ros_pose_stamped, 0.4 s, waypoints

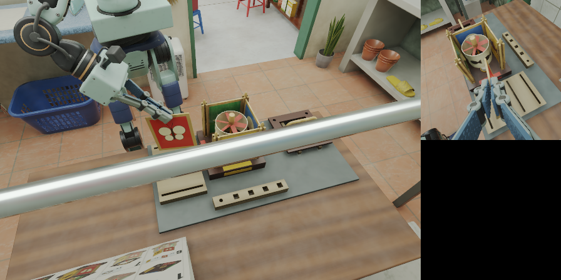R 537 -14 1008, 30 63 -72, 92 -39 4, 3. Camera 978 -85 1434, -58 26 -77, 42 91 -1
pose: {position: {x: 0.5374, y: -0.0142, z: 1.0075}, orientation: {x: -0.768, y: -0.517, z: -0.324, w: 0.192}}
gripper: {position: 0.0027}

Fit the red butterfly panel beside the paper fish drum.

pose: {position: {x: 0.5404, y: -0.0022, z: 1.0803}, orientation: {x: -0.842, y: -0.330, z: -0.402, w: 0.140}}
gripper: {position: 0.0000}
